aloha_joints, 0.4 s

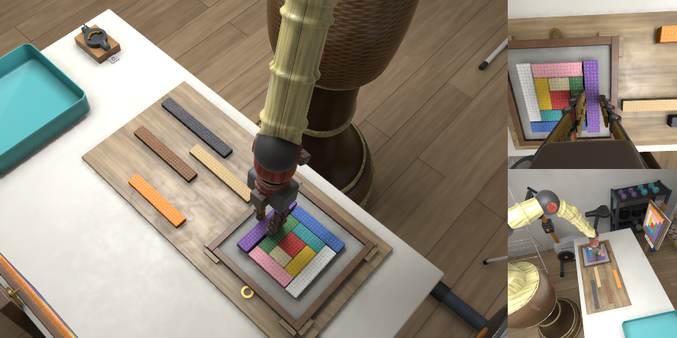R joints -7 40 37 76 0 26 26, 624 78 53, 0 0 -100, -31 -95 0, 28. Torso joints 376. Base. Camera 1104 232 1093, -48 -19 -86, -42 90 3
[-0.130, 0.701, 0.652, 1.330, -0.004, 0.451, 0.452, 0.22, 0.376, 0.000, 0.000, 0.000]

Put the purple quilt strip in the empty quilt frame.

[-0.136, 0.710, 0.651, 1.322, -0.006, 0.451, 0.460, 0.33, 0.376, 0.000, 0.000, 0.000]
